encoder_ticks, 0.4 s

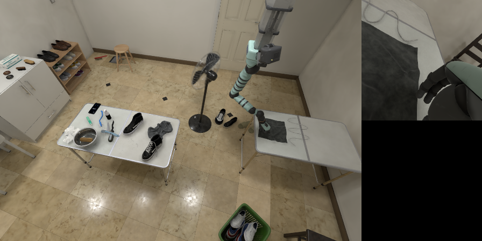R joints -54 -17 107 -12 -51 0, 167 322 76, 1 2 -100, 41 91 3, 40, tips 15 19 124, 23 74 125, 5 75 125, -11 40 66, -27 38 60. Torso joints 345. Base. Camera 1332 -313 1563, -58 -13 -80, -24 97 1
1435,1851,3263,1915,1467,2048,40,15,19,124,23,74,125,5,75,125,-11,40,66,-27,38,60,345,0,0,2048

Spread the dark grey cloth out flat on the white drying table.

1435,1883,3135,1936,1545,2021,35,15,21,125,23,73,126,5,73,126,-11,40,67,-27,38,60,345,0,0,2048
